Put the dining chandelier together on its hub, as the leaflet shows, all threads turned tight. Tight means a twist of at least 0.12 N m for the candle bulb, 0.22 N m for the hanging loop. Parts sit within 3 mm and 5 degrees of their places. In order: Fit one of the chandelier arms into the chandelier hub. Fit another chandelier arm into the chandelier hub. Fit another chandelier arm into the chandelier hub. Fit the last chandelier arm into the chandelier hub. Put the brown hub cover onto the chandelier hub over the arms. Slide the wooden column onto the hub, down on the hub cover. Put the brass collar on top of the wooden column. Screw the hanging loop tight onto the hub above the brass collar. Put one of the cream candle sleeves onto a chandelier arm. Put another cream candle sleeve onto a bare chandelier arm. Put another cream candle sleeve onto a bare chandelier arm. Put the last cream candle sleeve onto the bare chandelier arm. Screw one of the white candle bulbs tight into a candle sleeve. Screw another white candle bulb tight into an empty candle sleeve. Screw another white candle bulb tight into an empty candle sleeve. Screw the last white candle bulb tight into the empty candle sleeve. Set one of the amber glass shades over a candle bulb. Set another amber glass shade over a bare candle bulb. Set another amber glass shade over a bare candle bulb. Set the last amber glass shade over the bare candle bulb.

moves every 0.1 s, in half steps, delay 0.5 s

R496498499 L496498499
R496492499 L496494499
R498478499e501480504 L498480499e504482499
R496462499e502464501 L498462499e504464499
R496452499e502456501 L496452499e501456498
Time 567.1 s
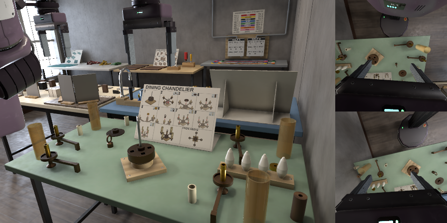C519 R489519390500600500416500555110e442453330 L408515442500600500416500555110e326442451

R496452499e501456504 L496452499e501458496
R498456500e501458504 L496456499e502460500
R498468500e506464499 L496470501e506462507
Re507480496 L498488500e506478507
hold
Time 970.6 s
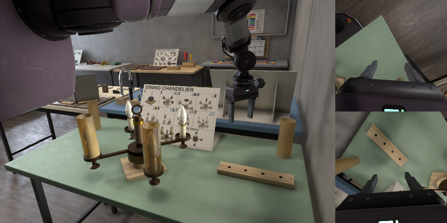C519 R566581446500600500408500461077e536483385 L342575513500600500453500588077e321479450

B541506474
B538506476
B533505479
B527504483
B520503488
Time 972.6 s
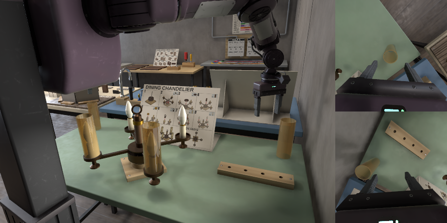C519 R594582458500600500402500478077e553483401 L386575563500600500470500595077e351479502

R534500504527534502500
R539498507529538499500
R543500508530538497500
R546500511532540494500
R544502510531540492500
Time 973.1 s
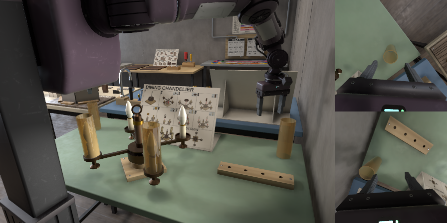C519 R599582459500600510400501492077e554485396 L386576564500600500470500595077e352479502

R543504508528538489500
R536506505526534489500
R530508505522528490500
R521514503517522492500
R511516501511516493500
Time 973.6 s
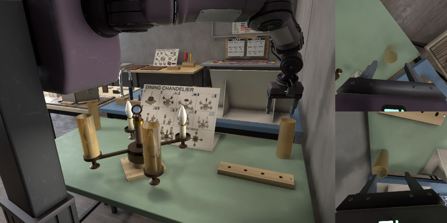C519 R612582463512592537405500531077e557491382 L386575563500600500470500595077e352479502

R504510499505508495500
hold
R500498498502500500500
hold
hold
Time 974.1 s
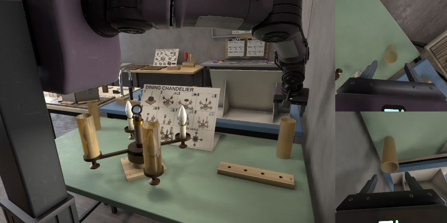C519 R619585464529583547415500553077e557496376 L386575563500600500470500595077e352479502

R498518499
R498538499
R498552499e494520532
R498554500e493526537
R498546499
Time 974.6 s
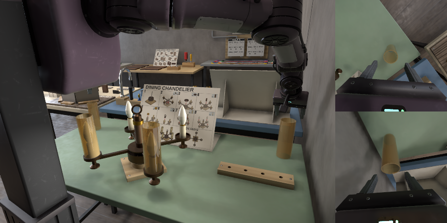C519 R620586464531582548416500555077e556497375 L386575563500600500470500595077e352479502

R497534497
R498514499
hold
hold
hold
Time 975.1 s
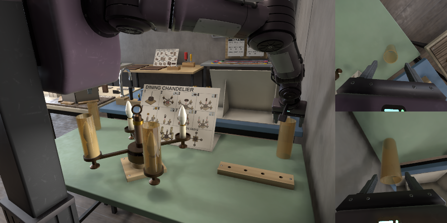C519 R620598465531582548416500555077e555502381 L386575563500600500470500595077e352479502

hold
R500498498500500500473
hold
hold
hold
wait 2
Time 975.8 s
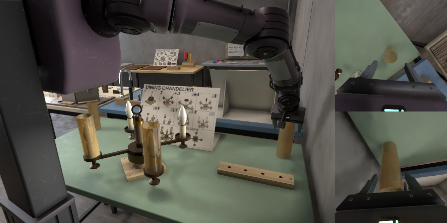C519 R620602465531582548416500555077e555504382 L386575563500600500470500595077e352479502

hold
hold
R497496497
R497484497
R498470499500498500504
R485454499500494500500
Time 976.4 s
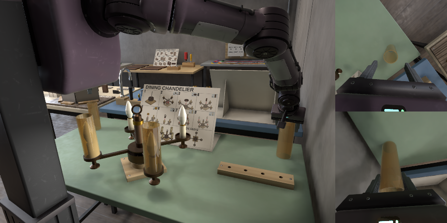C519 R620602465531582548416500555057e555504382 L386575563500600500470500595077e352479502

R467442500500490500500
R445436501500482500500
R427436506500474500500
R415436506502470500500
R407438508502466501500e502468465
R405440509500464502500
